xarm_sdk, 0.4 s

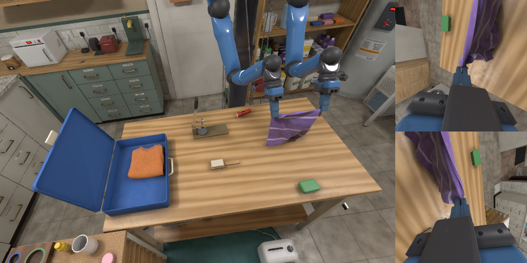R 611 -65 229, 55 3 -84, 84 -5 54, 4. L 621 160 229, 54 -8 -84, -84 2 -54, 2. Base. Camera 1171 -445 837, -66 2 -75, 13 99 -8
right.set_servo_cartesian([610.7, -64.8, 228.7, 147.0, -3.3, 88.4])
right.set_gripper_position(32)
left.set_servo_cartesian([620.7, 159.8, 229.5, -147.4, -2.9, -93.5])
left.set_gripper_position(17)
base.move(0.0, 0.0, 0.0)

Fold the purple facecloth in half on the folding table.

right.set_servo_cartesian([610.0, -92.3, 257.2, 141.3, -2.9, 79.3])
right.set_gripper_position(27)
left.set_servo_cartesian([654.7, 133.3, 258.1, -141.5, -2.6, -102.4])
left.set_gripper_position(5)
base.move(0.0, -0.1, 0.0)
